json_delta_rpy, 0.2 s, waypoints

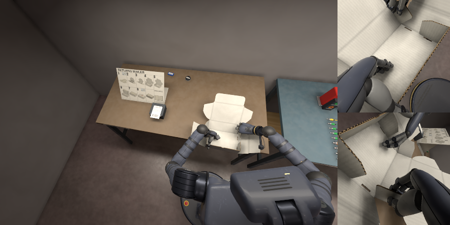R 519 -109 905, 35 0 -94, 1 100 0, 0, tips 17 42 122, 23 54 124, 4 55 124, -12 55 121, -27 54 109. L 392 83 884, -47 -17 -87, -80 48 35, 96, tips 16 10 123, 21 -106 124, 4 -106 125, -12 -107 122, -28 -103 103. Base. Camera 44 220 2022, 42 19 -89, 23 -97 -10

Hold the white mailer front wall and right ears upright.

{"right": {"position": {"x": -9.0, "y": -0.4, "z": -3.2}, "rotation": {"roll": -0.2, "pitch": -7.5, "yaw": 0.0}, "thumb": {"thumb_x": 2.0, "thumb_y": 29.0, "thumb_z": -16.0}, "index": {"index_x": -4.0, "index_y": -18.0, "index_z": -9.0}, "middle": {"middle_x": 0.4, "middle_y": -7.4, "middle_z": -3.4}, "ring": {"ring_x": 0.0, "ring_y": -4.0, "ring_z": -1.0}, "little": {"little_x": 0.1, "little_y": -1.0, "little_z": 0.0}}, "left": {"position": {"x": -2.7, "y": 0.0, "z": -9.2}, "rotation": {"roll": 0.4, "pitch": 2.8, "yaw": -0.4}, "grip": 0.90, "thumb": {"thumb_x": -2.5, "thumb_y": -4.7, "thumb_z": 0.8}, "index": {"index_x": 0.0, "index_y": -0.1, "index_z": 0.4}, "middle": {"middle_x": 0.0, "middle_y": 0.1, "middle_z": 0.0}, "ring": {"ring_x": -3.8, "ring_y": -1.1, "ring_z": 0.1}, "little": {"little_x": -0.2, "little_y": -1.6, "little_z": -0.3}}, "base": {"forward": -0.2, "left": 0.0, "turn_left": 0.0}}
